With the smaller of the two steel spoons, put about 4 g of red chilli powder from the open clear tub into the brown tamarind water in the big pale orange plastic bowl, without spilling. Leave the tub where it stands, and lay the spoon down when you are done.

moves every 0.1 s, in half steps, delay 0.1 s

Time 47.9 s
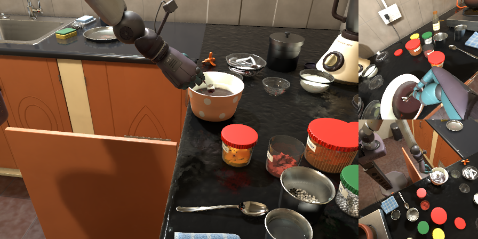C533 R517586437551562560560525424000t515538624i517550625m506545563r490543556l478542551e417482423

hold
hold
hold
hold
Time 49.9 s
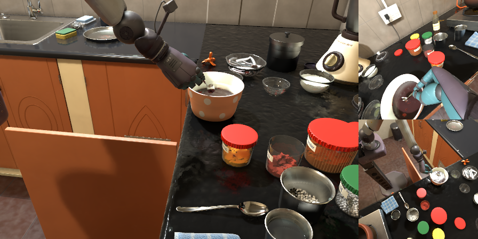C533 R517586437551562560560525424000t515538624i517550625m506545563r490543556l478542551e417482423

hold
hold
hold
hold
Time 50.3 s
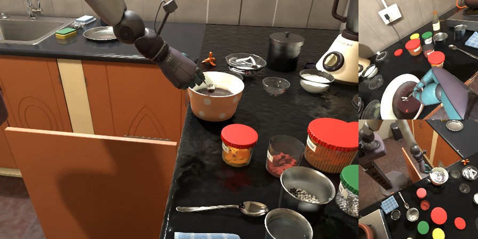C533 R517586437551562560560525424000t515538624i517550625m506545563r490543556l478542551e417482423

hold
hold
hold
hold
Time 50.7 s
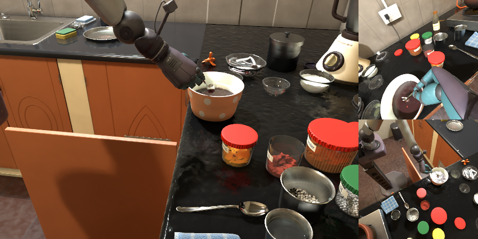C533 R517586437551562560560525424000t515538624i517550625m506545563r490543556l478542551e417482423

hold
hold
hold
hold
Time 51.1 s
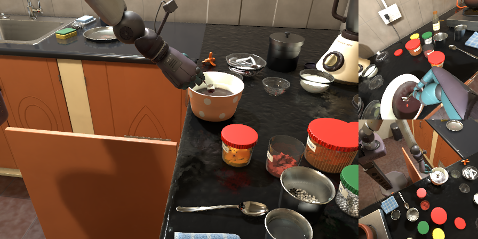C533 R517586437551562560560525424000t515538624i517550625m506545563r490543556l478542551e417482423

hold
hold
hold
hold
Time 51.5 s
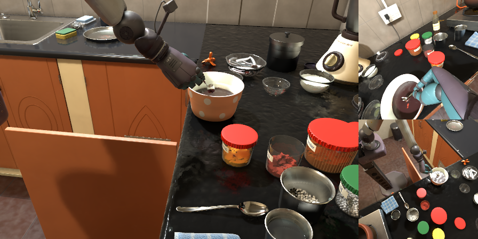C533 R517586437551562560560525424000t515538624i517550625m506545563r490543556l478542551e417482423

hold
hold
hold
hold
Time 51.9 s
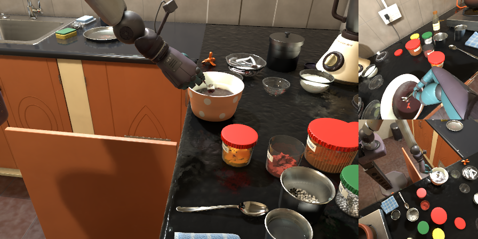C533 R517586437551562560560525424000t515538624i517550625m506545563r490543556l478542551e417482423

hold
hold
hold
hold
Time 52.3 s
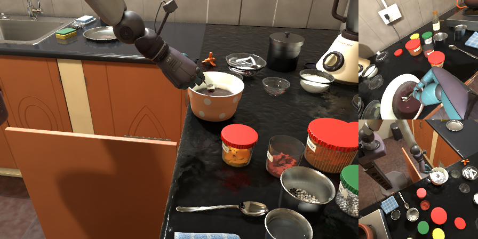C533 R517586437551562560560525424000t515538624i517550625m506545563r490543556l478542551e417482423

hold
hold
hold
hold
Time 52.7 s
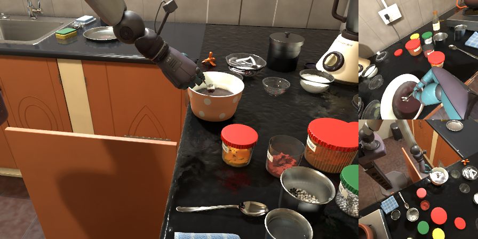C533 R517586437551562560560525424000t515538624i517550625m506545563r490543556l478542551e417482423

hold
hold
hold
hold
